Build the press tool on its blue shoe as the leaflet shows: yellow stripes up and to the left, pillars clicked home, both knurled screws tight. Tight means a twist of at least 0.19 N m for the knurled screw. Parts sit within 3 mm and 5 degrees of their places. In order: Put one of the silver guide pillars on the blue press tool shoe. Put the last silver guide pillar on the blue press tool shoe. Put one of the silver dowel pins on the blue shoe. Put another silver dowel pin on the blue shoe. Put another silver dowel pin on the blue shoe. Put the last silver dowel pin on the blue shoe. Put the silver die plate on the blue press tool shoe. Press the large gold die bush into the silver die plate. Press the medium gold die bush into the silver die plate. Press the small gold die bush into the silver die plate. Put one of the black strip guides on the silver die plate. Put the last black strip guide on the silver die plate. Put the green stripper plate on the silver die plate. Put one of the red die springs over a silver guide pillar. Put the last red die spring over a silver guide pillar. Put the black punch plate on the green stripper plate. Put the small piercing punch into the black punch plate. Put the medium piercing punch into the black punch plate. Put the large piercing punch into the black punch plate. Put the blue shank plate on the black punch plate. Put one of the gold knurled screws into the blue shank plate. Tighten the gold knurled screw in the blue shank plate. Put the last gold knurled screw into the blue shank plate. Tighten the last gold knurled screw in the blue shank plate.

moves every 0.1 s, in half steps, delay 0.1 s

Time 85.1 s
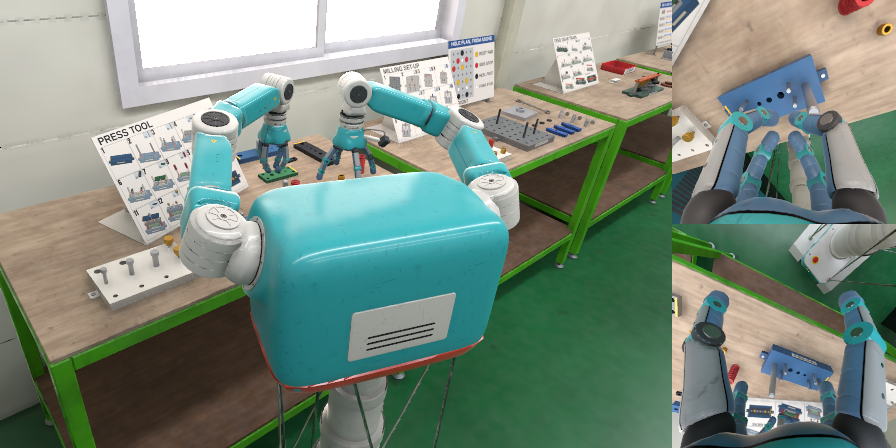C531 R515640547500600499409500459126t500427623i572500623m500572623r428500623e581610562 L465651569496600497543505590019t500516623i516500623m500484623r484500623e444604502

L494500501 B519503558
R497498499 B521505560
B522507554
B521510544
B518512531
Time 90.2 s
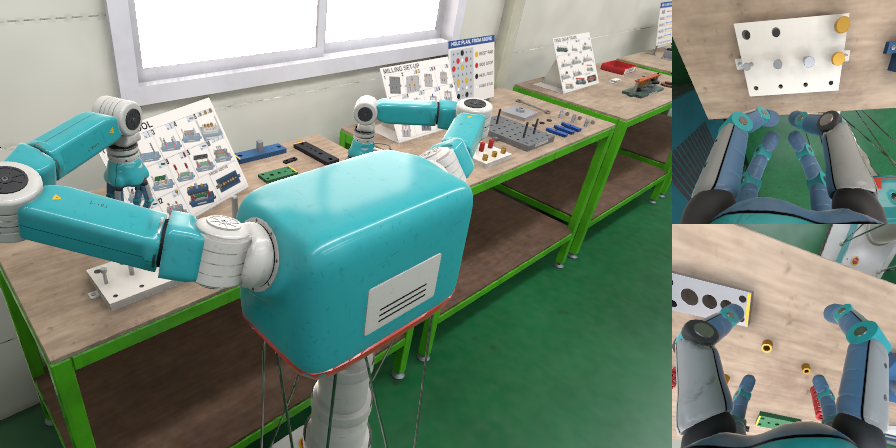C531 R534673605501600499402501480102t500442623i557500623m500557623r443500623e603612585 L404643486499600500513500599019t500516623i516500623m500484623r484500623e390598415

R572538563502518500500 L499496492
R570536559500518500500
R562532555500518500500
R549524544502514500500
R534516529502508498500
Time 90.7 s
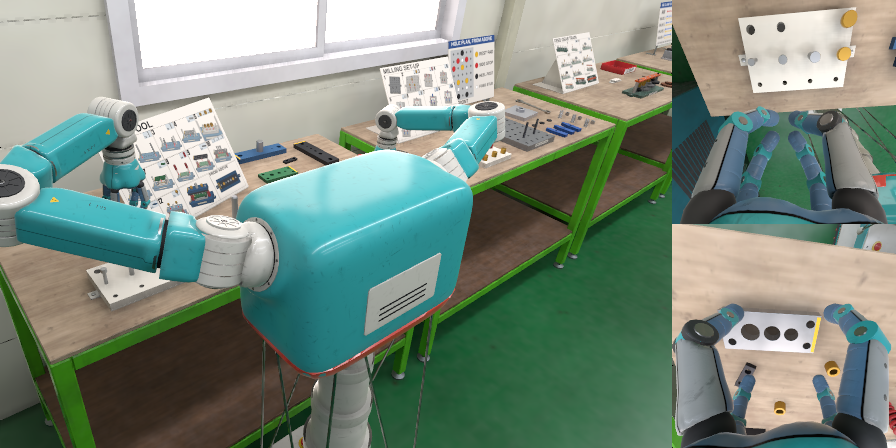C531 R551683620501600499400501496102t500442623i557500623m500557623r443500623e610612582 L404643485499600500513500599019t500516623i516500623m500484623r484500623e390598414

R517508513500504498500
R506502502
hold
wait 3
R500494498
hold
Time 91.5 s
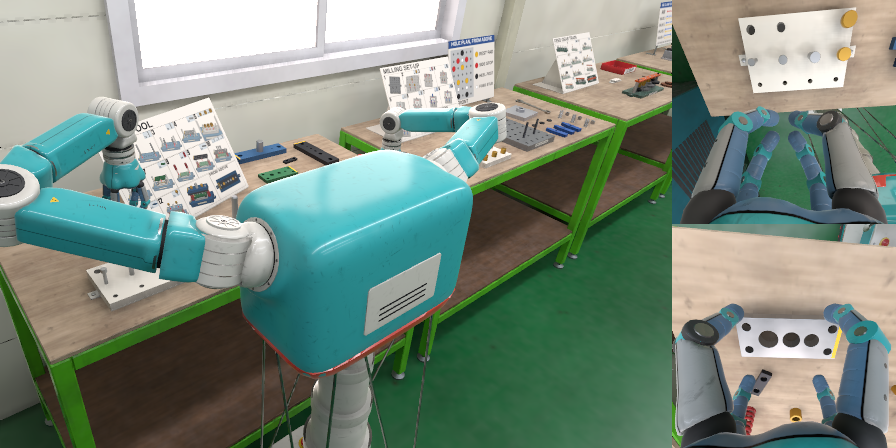C531 R553684622502600499400502498102t500442623i557500623m500557623r443500623e610612581 L403643485499600500513500599019t500516623i516500623m500484623r484500623e390598414

hold
hold
R496510500500502502500
R492522497500504502500
R494528498500504502500
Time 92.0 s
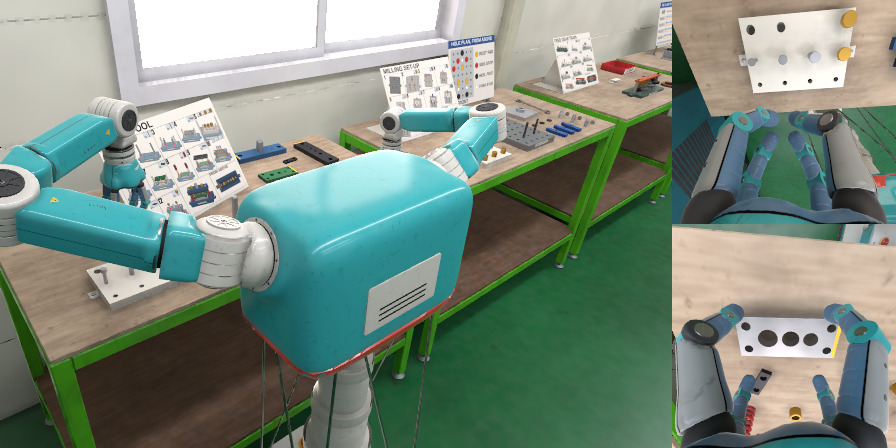C531 R552685622501600499400501498102t500442623i557500623m500557623r443500623e610613582 L403643485499600500513500599019t500516623i516500623m500484623r484500623e390598414

R496528500
R498526498
R498522498
R500512498
hold
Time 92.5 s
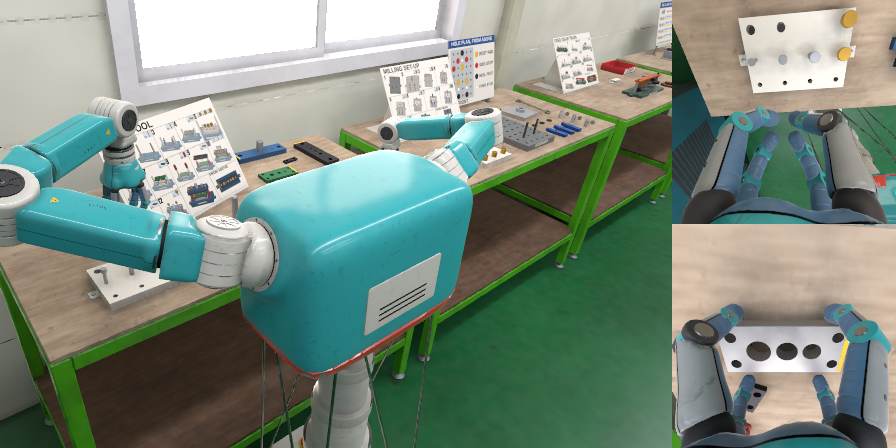C531 R551693622500600499400500500102t500442623i557500623m500557623r443500623e609617583 L403643485499600500513500599019t500516623i516500623m500484623r484500623e390598414

hold
hold
Rt500506500i496500500m500496500r504500500
hold
Ri496500500m500496500r504500500
Ri496500500m500496500r504500500
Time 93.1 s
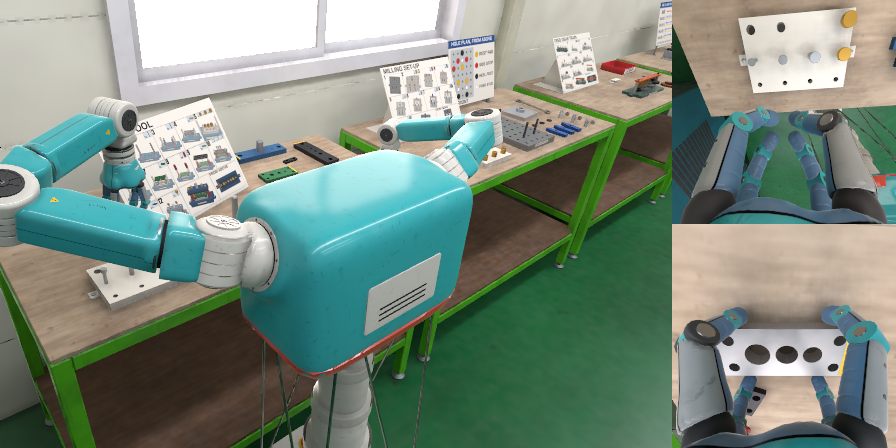C531 R551693622500600499400500500093t500448623i554500623m500554623r446500623e609617583 L403643485499600500513500599019t500516623i516500623m500484623r484500623e390598414

Ri496500500m500496500r504500500
Rt500501500i496500500m500496500r504500500
Rt500502500i495500500m500495500r505500500
Rt500503500i495500500m500495500r505500500
Rt500503500i495500500m500495500r505500500
Rt500503500i501500500m500495500r505500500
Rt500503500i501500500m500495500r505500500
Rt500504500i491500499m500492499r508500499
Rt500517498i471500495m500474495r526500495
Rt500530493i456500485m500459485r541500485
R500486500t500532491i453500482m500456482r544500482
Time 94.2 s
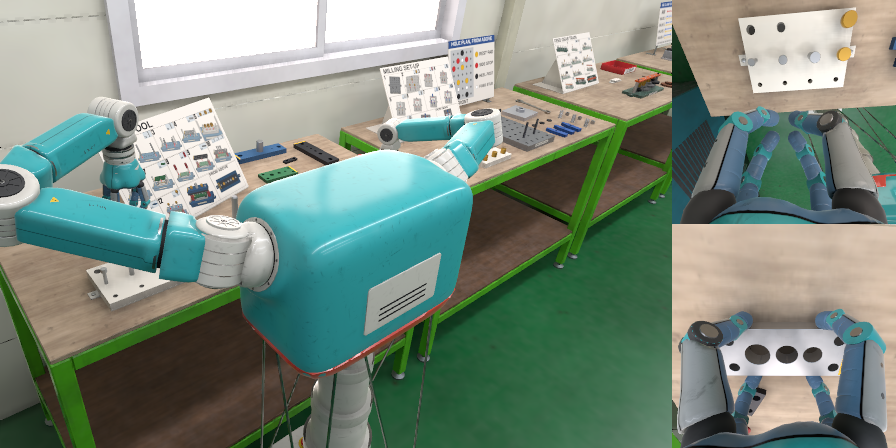C531 R551693622500600499400500500077t500453623i547500623m500543623r456500623e609617583 L403643485499600500513500599019t500516623i516500623m500484623r484500623e390598414

R500468500
R500440500i455500483
R500416498
R493400491
R475398482
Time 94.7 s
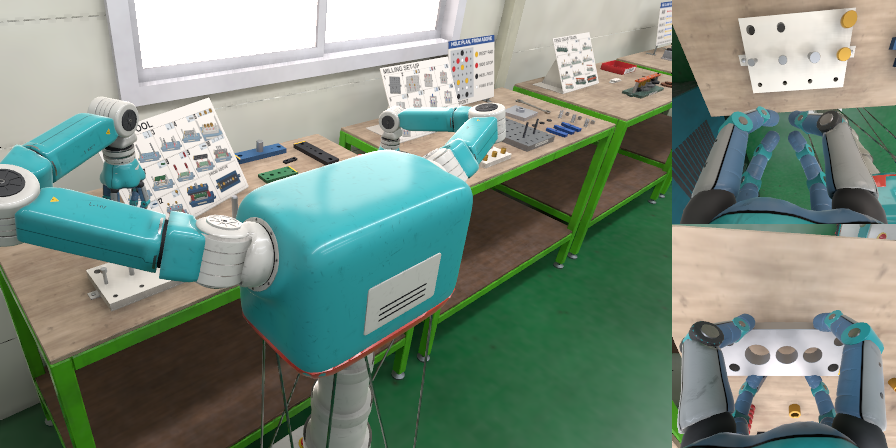C531 R551678621500600499400500500075t500454623i546500623m500543623r457500623e610611581 L404643485499600500513500599019t500516623i516500623m500484623r484500623e390598414

R454414467500502500500
R433440451e471492516 L500498498
R420460442e458500523
R414468438
R414474438500502502500
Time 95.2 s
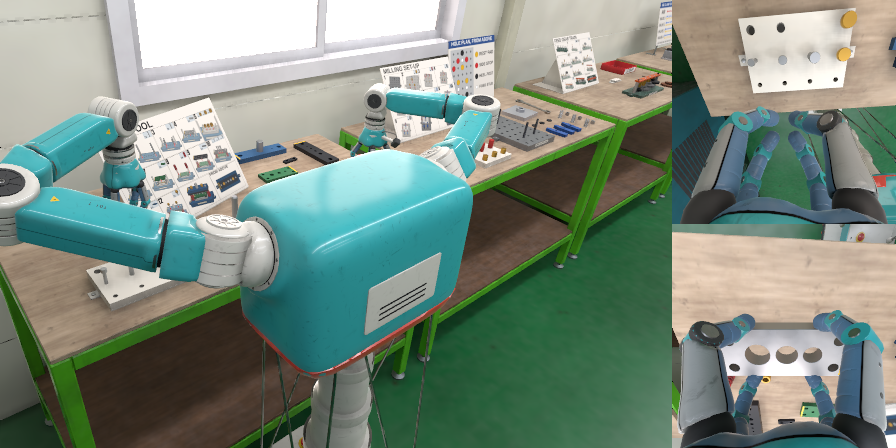C531 R533663609501600499400501501075t500454623i546500623m500543623r457500623e602609586 L403643485499600500513500599019t500516623i516500623m500484623r484500623e390598414

R414472438
R414472438
R412472438500502500500
R412472438
R414472438
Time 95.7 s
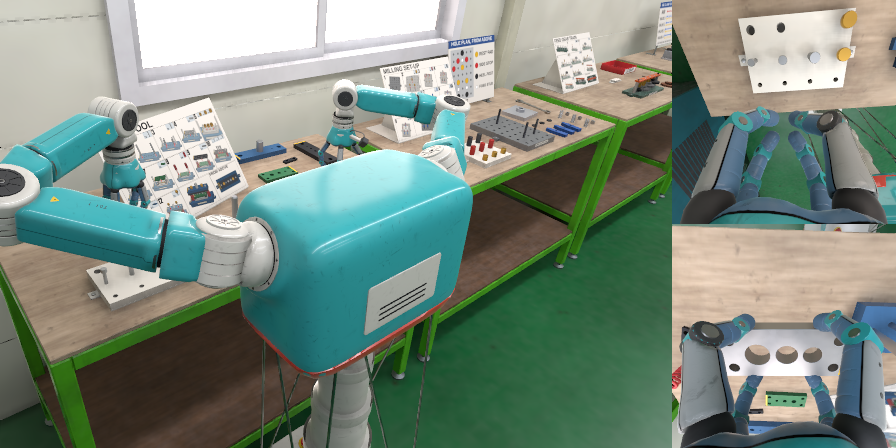C531 R509658592500600499400500502075t500454623i546500623m500543623r457500623e581613592 L403643485499600500513500599019t500516623i516500623m500484623r484500623e390598414

R416472438500502502500e411494508
R414470438
R414470438
R414472436m501458483
R416472438500502502500m501458483
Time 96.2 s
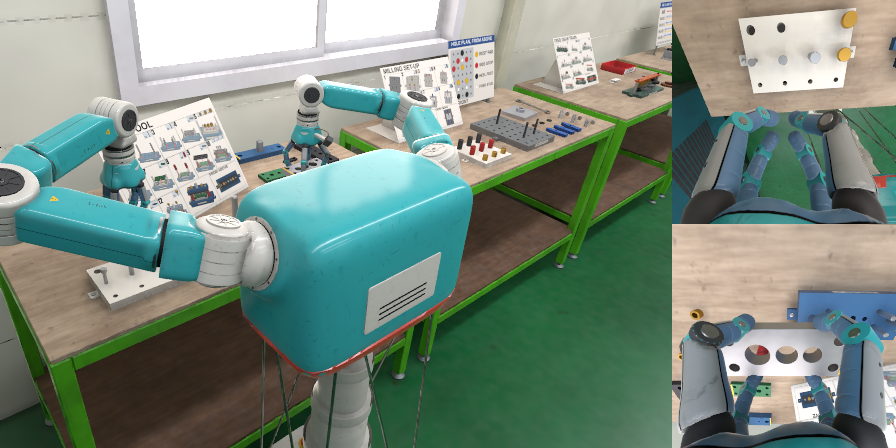C531 R485652575500600499400500503075t500454623i546500623m500543623r457500623e555612592 L403643485499600500513500599019t500516623i516500623m500484623r484500623e390598414

R414472438m501458483
R420480440m501458483
R430494447m502458483
R449510460m502458483
R466520471i455499483m502458483
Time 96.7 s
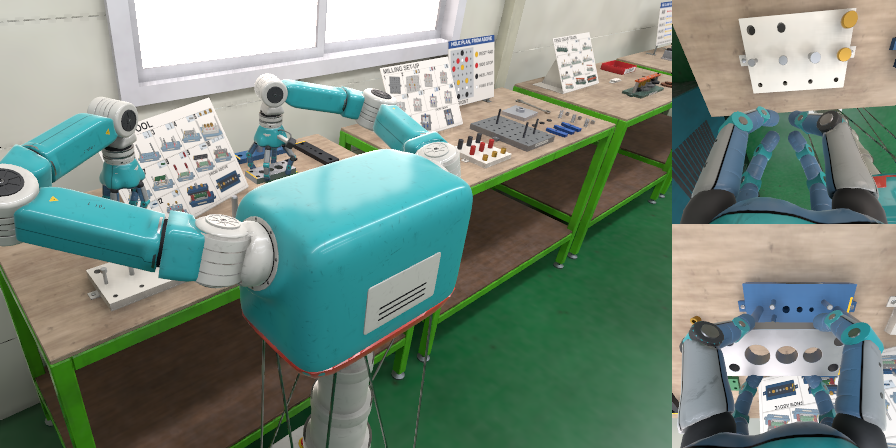C531 R466650561500600499400500504075t500454623i546500623m500543623r457500623e536611586 L403643485499600500513500599019t500516623i516500623m500484623r484500623e390598414

R481528483i455499483m502458483
R489534489i455499483m502458483
R494536494i455499483m502458483e494518498
R498536496i455499483m502458483e498518500
R502538498i455499483m502458483e504520502
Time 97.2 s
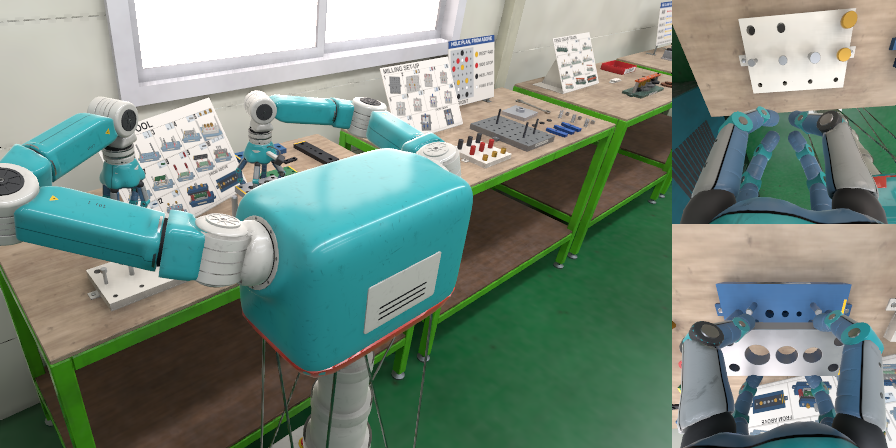C531 R461660558500600499400500504075t500454623i546500623m500543623r457500623e530616583 L403643485499600500513500599019t500516623i516500623m500484623r484500623e390598414

R504538498i455499483m502458483e504522502
R502534498i455499483m502458483e500518500
R502534498i455499483m502458483
R500522498i455499483m502458483
Ri455499483m502458483r543499483
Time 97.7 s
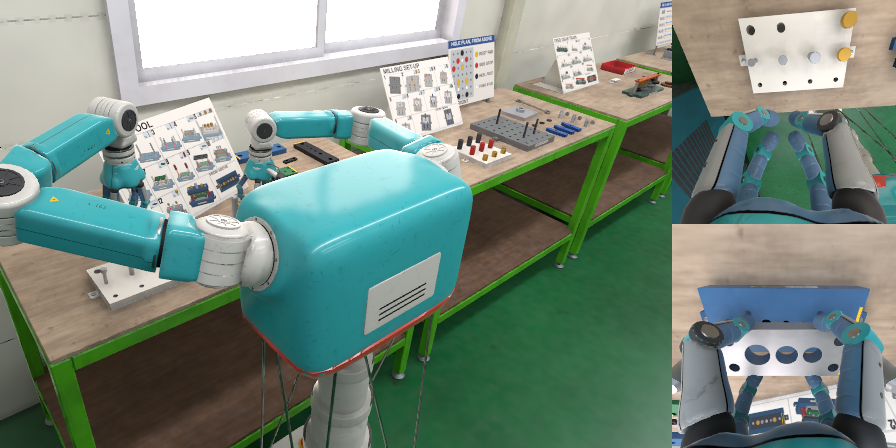C531 R462673558500600499400500504075t500454623i546500623m500543623r457500623e531622584 L403643485499600500513500599019t500516623i516500623m500484623r484500623e390598414

Ri455499483m502458483r543499483
R502490498500502500500i455499483m502458483r543499483
R502492498i455499483m502458483r542499483
R502492498500500500500i455499483m502458483r542499483
Ri455499483m502458483r542499483
Ri455499483m502458483r542499483
R502492496i455499483m503458483r542499483
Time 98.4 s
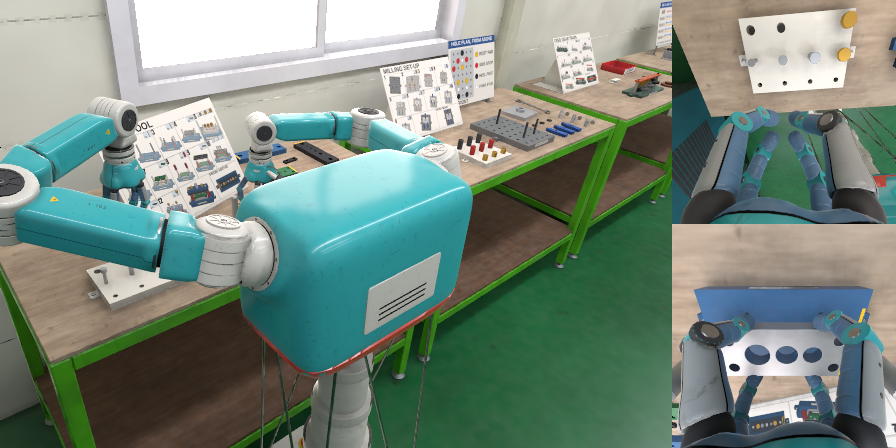C531 R462673558500600499400500505075t500454623i546500623m500543623r457500623e531622584 L403643485499600500513500599019t500516623i516500623m500484623r484500623e390598414

Ri455499483m503458483r542499483
Ri455499483m503458483r542499483
R502492498i455499483m503458483r542499483
Ri455499483m503458483r542499483
Ri455499483m503458483r542499483
R502496498i455499483m503458483r542499483
R502500496i455499483m503458483r542499483
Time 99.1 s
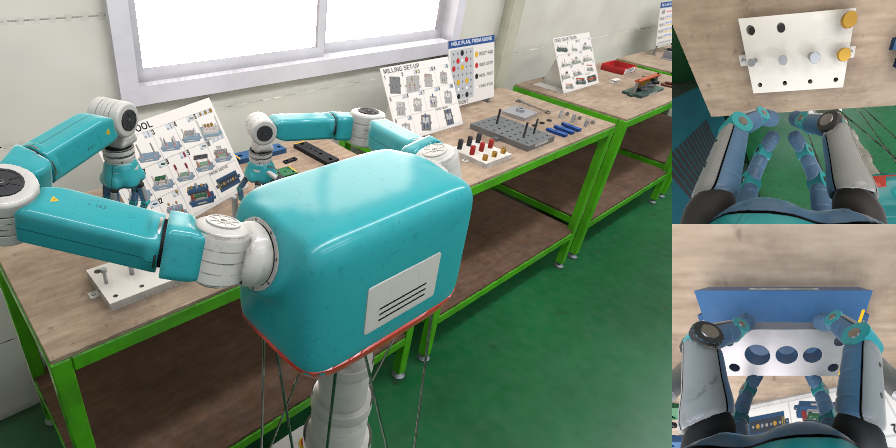C531 R462673558500600499400500505075t500454623i546500623m500543623r457500623e531623584 L403643485499600500513500599019t500516623i516500623m500484623r484500623e390598414

R502502498i455499483m503458483r542499483
R502502498i455499483m503458483r542499483
R502502498i455499483m503458483r542499483
R500502498i455499483m503458482r542499482
R500498498i455499483m503458482r542499482
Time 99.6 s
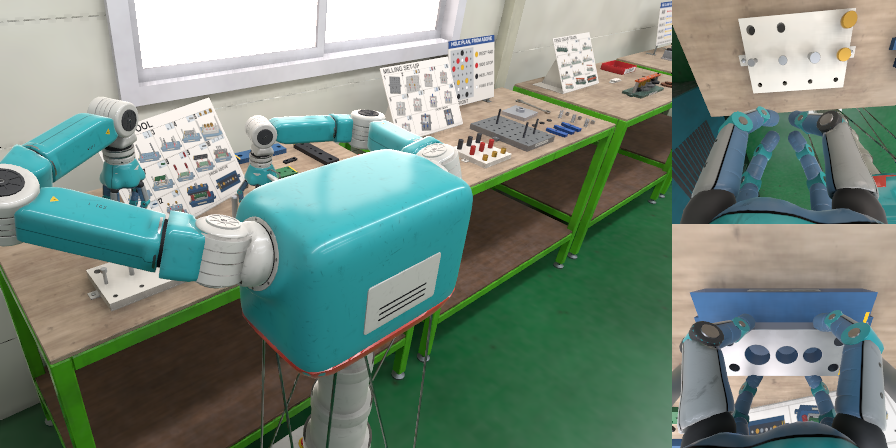C531 R462675557500600499400500505075t500454623i546500623m500543623r457500623e531624584 L403643485499600500513500599019t500516623i516500623m500484623r484500623e390598414

Ri455499483m503458483r542499483
Ri455499483m503458483r542499483
Ri455499483m503458483r542499483
R502494498i455499483m503458483r542499483
R502504498i455499483m503458483r542499483
R502516498i455499483m503458483r542499483
R502522498i455499483m503458483r542499483
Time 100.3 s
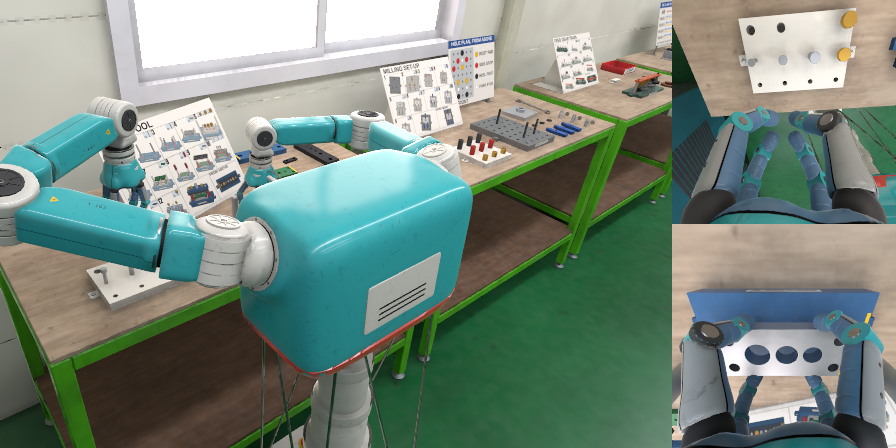C531 R462677557500600499400500505075t500454623i546500623m500543623r457500623e531626583 L403643485499600500513500599019t500516623i516500623m500484623r484500623e390598414

R502522498i455499483m503458483r542499483
R502520498i455499483m503458483r542499483
R502516498i455499483m504458483r542499483
R502506498i455499483m504458483r542499483
Ri455499483m504458483r542499483
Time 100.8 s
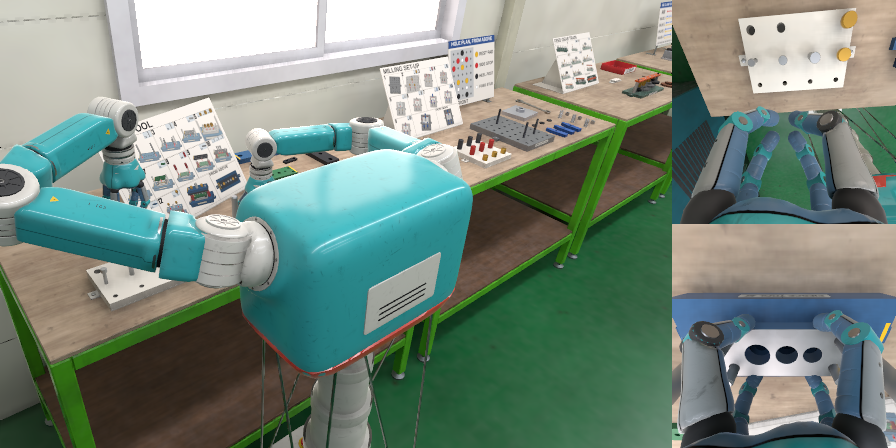C531 R462685557500600499400500505075t500454623i546500623m500543623r457500623e531629583 L403643485499600500513500599019t500516623i516500623m500484623r484500623e390598414

R502494498i455499483m504458483r542499483
Ri455499483m504458483r542499483
R502498498t500526494i458499485m502461486r538499486
Rt500519497i469499495m502467492r527499495
Rt500505503i497499503m502487502r500499503
R502498498500500500500t500485504i527500500m501513504r466500498
Rt500476500i547500487m500524500r453500489
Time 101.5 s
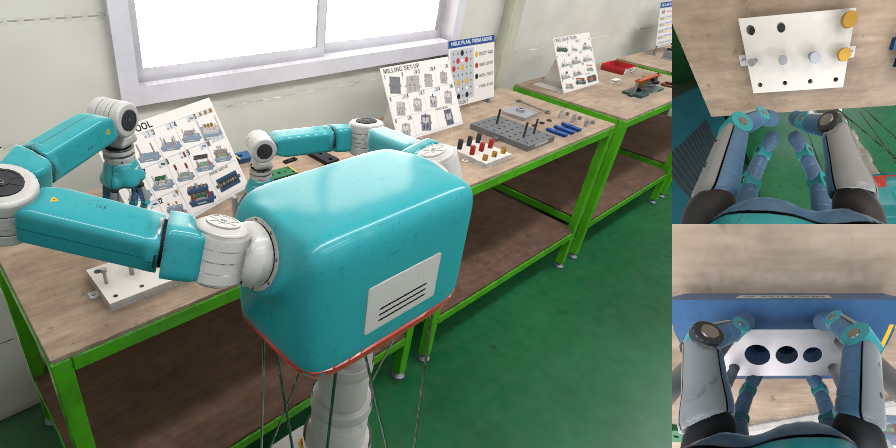C531 R462684557500600499400500505076t500453623i547500624m500543624r456500624e531629583 L403643485499600500513500599019t500516623i516500623m500484623r484500623e390598414

Rt500478498i544500484m500528497r454500484
Rt500487497m500521496
Rt500494498i510500492r489500492
Rt500497499i505500495m500504499r495500496
Rt500497499
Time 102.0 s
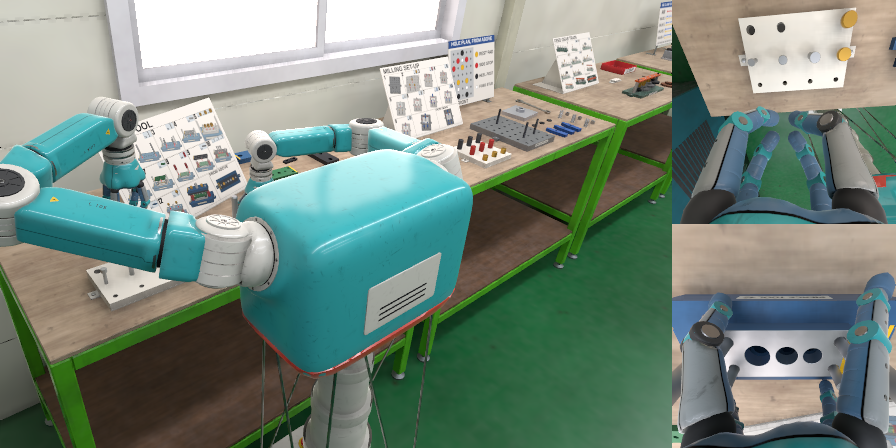C531 R462685557500600499400500505126t500429623i591500613m500572623r406500611e531629583 L403643485499600500513500599019t500516623i516500623m500484623r484500623e390598414

R500494498t500504500i505500496m500496500
R500478498t500513500m500488500
R500460498
R502444500t500510500m500490500
R502432500t500507500m500490500
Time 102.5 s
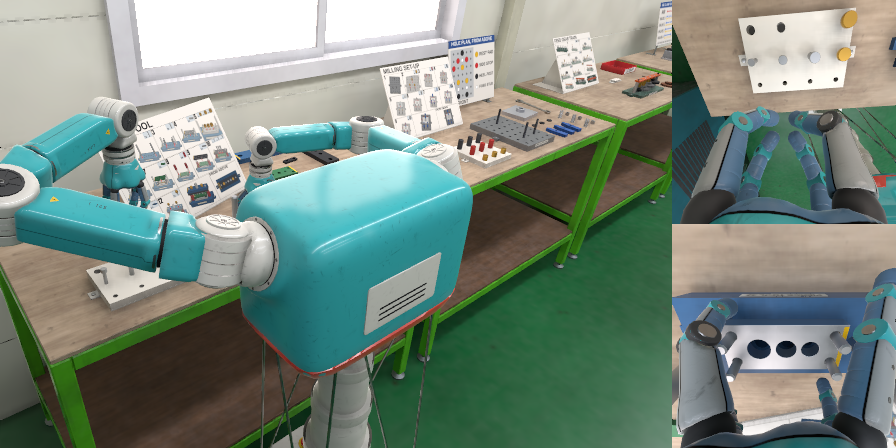C531 R462679557500600499400500505109t500439623i595500609m500562624r404500609e531626583 L403643485499600500513500599019t500516623i516500623m500484623r484500623e390598414

R502414502t500505500m500489500
R505402508t500505500m500489500e500444502
R522414530500502500500t500505500m500489500e521448512
R538430555500504500500t500507500m500489500
R549460574500506500500t500507500m500489500
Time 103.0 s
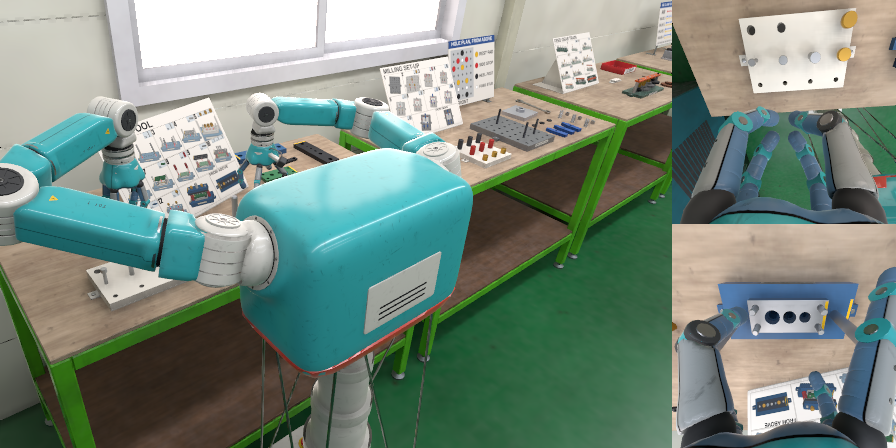C531 R465658562500600499400500506086t500448623i596500609m500547624r404500609e535613586 L403643485499600500513500599019t500516623i516500623m500484623r484500623e390598414

R554482584500506498500t500508500m500488500
R556496586500506498500t500508500m500488500
R556498586500506500500t500507500m500488500
R558498588500506500500t500511500m500494500
R558498586502506500500t500512500m500495500
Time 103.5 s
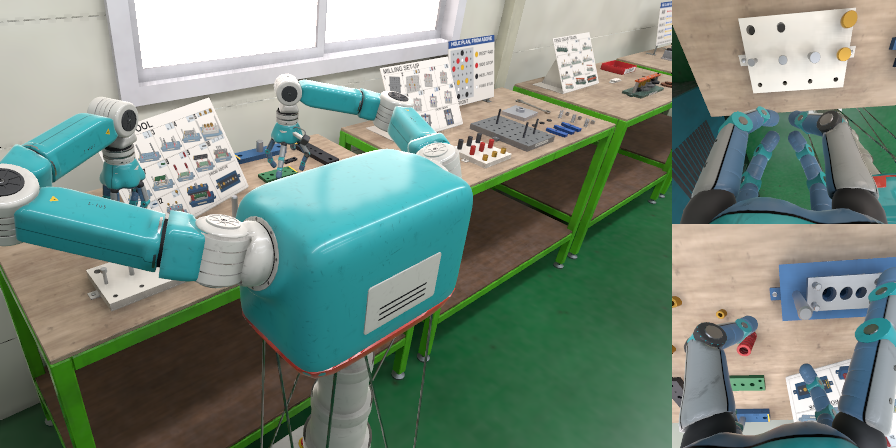C531 R479654586500600498401500511058t500459623i596500609m500531624r404500609e553613592 L403643485499600500513500599019t500516623i516500623m500484623r484500623e390598414

R558498588502506498500t500512500
R558496588500506498500t500507498i499500500m500487496r501500501
R558496588500508500500t500503500i500500499m500499500r500500499
R556498586502506500500t500501500i501500499m500501500e538490501
R556498588502506500500i503500497
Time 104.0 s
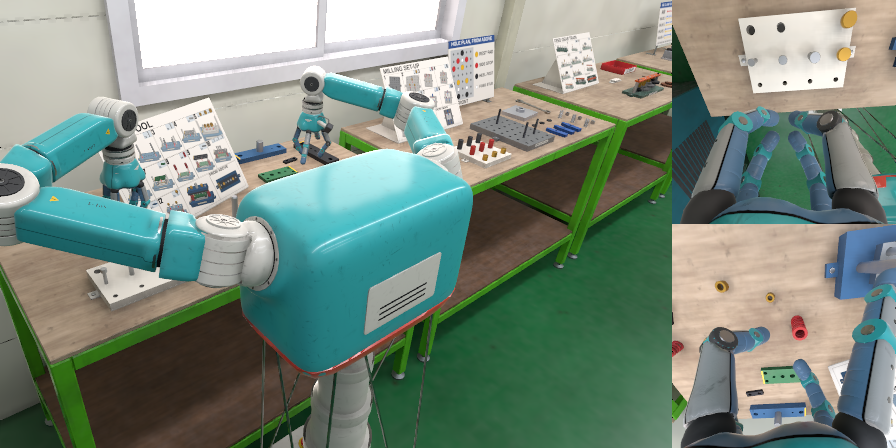C531 R494654610500600499402500518037t500472623i594500611m500523622r405500610e565612593 L403643485499600500513500599019t500516623i516500623m500484623r484500623e390598414

R556496586500506500500r497500497
R556496586500506500500r497500497
R556498586500506500500i502500498
R554506584500506498500
R551514578502506498500
